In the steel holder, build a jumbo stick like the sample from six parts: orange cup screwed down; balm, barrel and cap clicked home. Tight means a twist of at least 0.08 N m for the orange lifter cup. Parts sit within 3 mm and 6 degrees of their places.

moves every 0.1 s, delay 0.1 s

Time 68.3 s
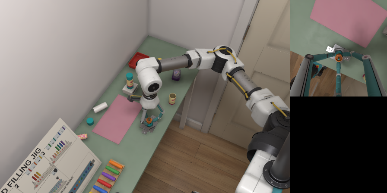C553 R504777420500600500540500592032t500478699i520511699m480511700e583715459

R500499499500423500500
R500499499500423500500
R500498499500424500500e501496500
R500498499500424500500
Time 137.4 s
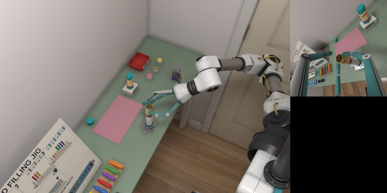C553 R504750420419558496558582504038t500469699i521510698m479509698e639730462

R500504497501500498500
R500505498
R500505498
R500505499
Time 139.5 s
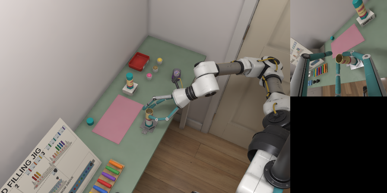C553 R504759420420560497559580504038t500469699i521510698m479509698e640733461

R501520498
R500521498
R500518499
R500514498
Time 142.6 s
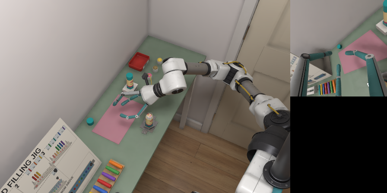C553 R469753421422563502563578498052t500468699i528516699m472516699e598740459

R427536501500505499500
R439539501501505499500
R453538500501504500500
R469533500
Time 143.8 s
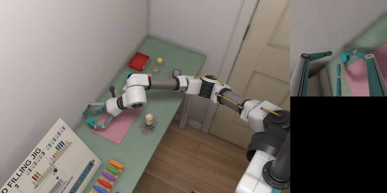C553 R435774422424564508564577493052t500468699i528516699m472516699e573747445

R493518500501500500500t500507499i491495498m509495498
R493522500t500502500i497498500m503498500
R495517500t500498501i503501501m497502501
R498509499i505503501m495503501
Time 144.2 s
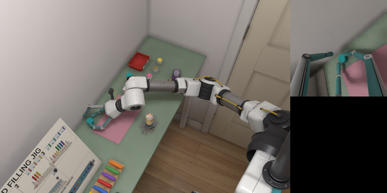C553 R433780423424564508564577493042t500471699i523513699m477513699e572749444

hold
hold
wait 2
Rt500504502i496497502m504498502
Ri489493497m511494497
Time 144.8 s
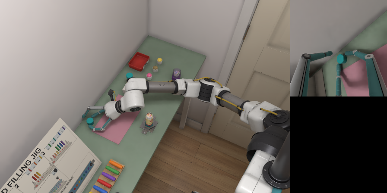C553 R433781423424564508564577493050t500469700i527516699m473516699e572750444

Rt500506501i489494497m511493497
Rt500508500i489494497m511493497
Rt500509499i488496496m512495496
Rt500509499i487497496m512498496
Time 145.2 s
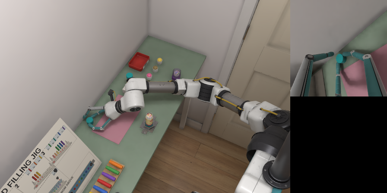C553 R433781423424564508564577493033t500476702i521510698m479509698e572750444

Rt500509499m512499497
Rt500508499i488499497m512500497
Rt500508499
Rm512499497
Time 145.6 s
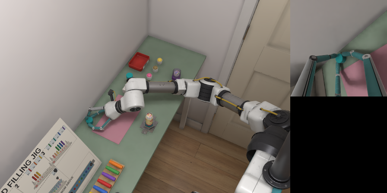C553 R433781423424564508564577493024t500489700i520508698m479509698e572750444

hold
hold
R503484498e500491505
R509469498500499500500
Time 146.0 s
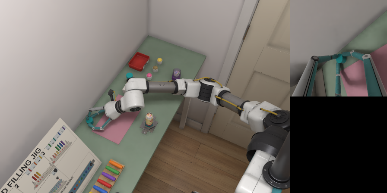C553 R433781423424564508564577493022t500493700i520509698m479509698e572750444

R525455498500498501500
R542453498500497502500
R558458498500496503500
R567466497500495504500
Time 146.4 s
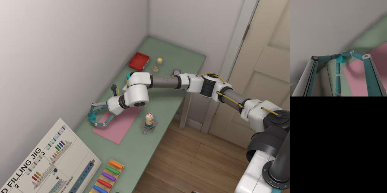C553 R439770422423563507563577494022t500493700i520509698m479509698e576746448

R572474497500495504500
R575479496500495503500
R576483496500496503500
R577487496500496503500
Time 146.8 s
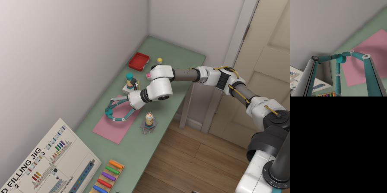C553 R461760422420560503559580497022t500493700i520509698m479509698e596744457

R577490495500495503500e584484512
R575493496500495503500e588478508
R567496496500495503500
R557500496500496502500
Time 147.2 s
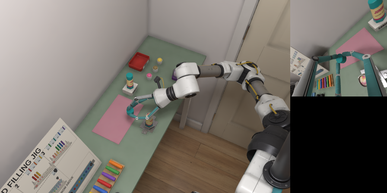C553 R486756421417556500556583500022t500493700i520509698m479509698e621740461

R543502496500497502500
R531502497
R518502497
R508500498500499500500
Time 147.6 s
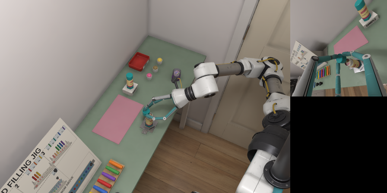C553 R502757420416554497554584502022t500493700i520509698m479509698e641733461

R502500498
hold
hold
hold
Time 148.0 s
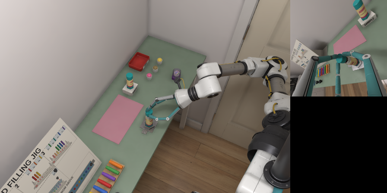C553 R504757420416554496554584502022t500493700i520509698m479509698e644732460

R501501499500500499500
R501503499500500498500
R501504499500500497500
R501504499499500497500
R500505499
R500505498500500499500
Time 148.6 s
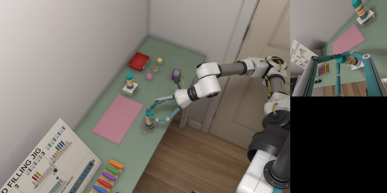C553 R505759420417556496556583502022t500493700i520509698m479509698e644732460

R500506498
R500506498
R500506498
R500506498
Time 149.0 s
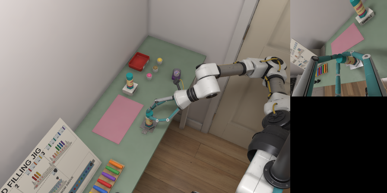C553 R505761420418557496557582502022t500493700i520509698m479509698e644732460

R500506498
hold
R500502498
hold
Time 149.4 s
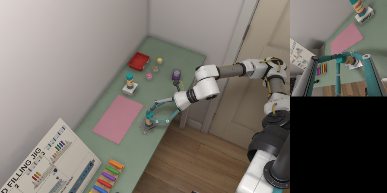C553 R505763420418557496557582502022t500493700i520509698m479509698e644733460

hold
R500503499
R500505499
R500508499
R500509498t500503499
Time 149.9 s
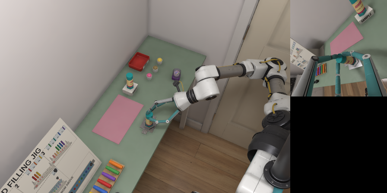C553 R505764420418557496557582502022t500492700i520508698m479508698e644733460

R500509499t500506498i488501497m512501497
R500507499t500510497m512502498
R500504499t500511496
R500502499t500512496i488502498
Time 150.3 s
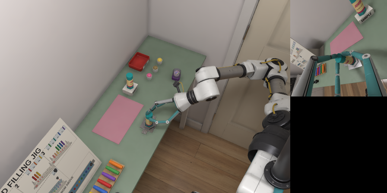C553 R505765420417556496556583502022t500490700i520506697m480507697e645734460

R500500499
R500499499
hold
hold
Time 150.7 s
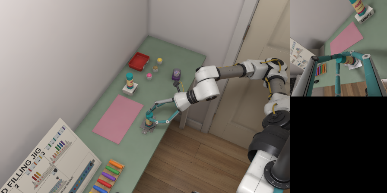C553 R505764420417556496556583502021t500493699i520508698m479508698e644734460

Rt500501500
hold
hold
Rt500496499i507504500m493504500
Ri506504500m494504500
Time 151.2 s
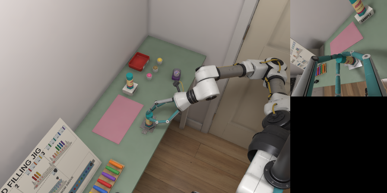C553 R505764420418557496557582502022t500492700i520509698m479509698e644734460

Rt500496498i506504499m494504499
Rt500496498i506503500m494503500
Rt500496498i503501500m497501500
Rt500491501i501501501m500501501
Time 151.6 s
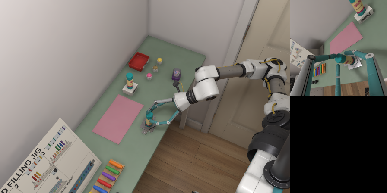C553 R505765420418557496557582502037t500487698i527513697m472513697e644734460

Rt500489502i499501501m502501501
Rt500489502i499501501m502501501
Rt500491501i499501501m501501501
hold
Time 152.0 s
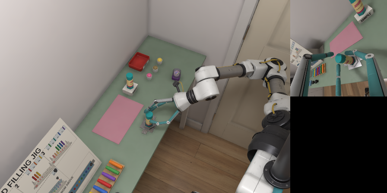C553 R505764420418557496557582502047t500473699i528515698m472515699e644734460

hold
hold
R501475499500500498500t500499500i501501500m499501500
R503452498500500495500
R513434492501500487500t500499500e472476512
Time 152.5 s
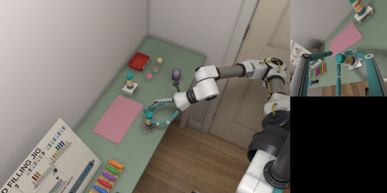C553 R505764420418557496557582502050t500469699i527515699m473516699e644733460

R525435484501500480500
R532453479501500477500
R532475479501500479500
R523491485501500486500
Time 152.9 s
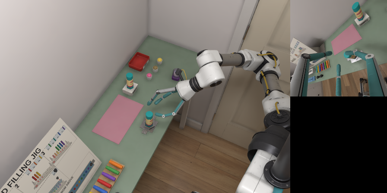C553 R511745417429570496570571502052t500468699i528516699m472516699e632726464

R513498492501500492500
hold
hold
hold
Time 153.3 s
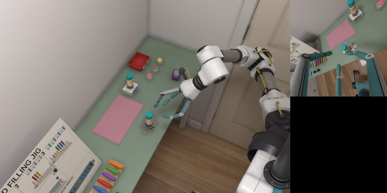C553 R518743414438578497578562503052t500468699i528516699m472516699e626723465

hold
hold
hold
hold
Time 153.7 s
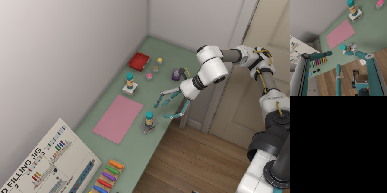C553 R518743414438579497579562503052t500468699i528516699m472516699e626723465

hold
hold
hold
hold
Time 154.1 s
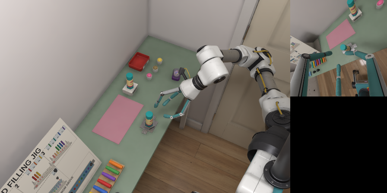C553 R518743414438579497579562503052t500468699i528516699m472516699e626723465

done
